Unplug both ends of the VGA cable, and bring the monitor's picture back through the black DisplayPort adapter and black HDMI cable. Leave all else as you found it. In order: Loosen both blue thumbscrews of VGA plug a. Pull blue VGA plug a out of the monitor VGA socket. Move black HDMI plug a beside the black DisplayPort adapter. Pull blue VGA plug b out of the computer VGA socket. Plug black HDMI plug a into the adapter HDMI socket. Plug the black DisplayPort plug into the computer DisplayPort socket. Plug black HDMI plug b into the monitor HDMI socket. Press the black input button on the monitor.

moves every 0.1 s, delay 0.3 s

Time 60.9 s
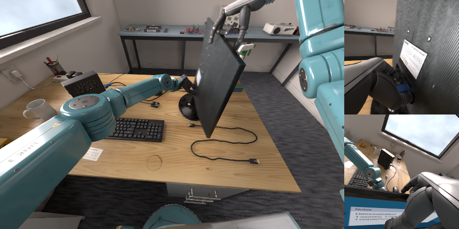C549 R544536367484597483416495554050t515503624i516591625m506544574e583532309 L528598378575566495493501400015t518473624i516432626m506455563e451556297

Rm500498501
hold
hold
L485502508
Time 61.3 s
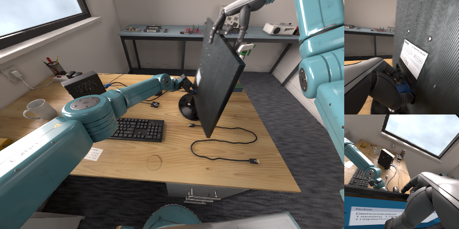C549 R544536367484597483416495554050t515503624i516591625m506544574e583532309 L528598378575566495492501400015t519474624i516433626m506455563e451556297

L483502509
L482503510
L481503510
L480503510
L480503510
hold
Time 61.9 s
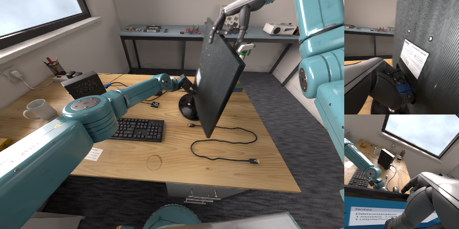C549 R544536367484597483416495554050t515503624i516591625m506544574e583532309 L528598379575566494492501400015t519474624i517433626m506455563e451556297

hold
Rm500498500 L480503510502498501500
L480503509504498501500
L480503509505497501500
Rm501498500 L481503509506497501500
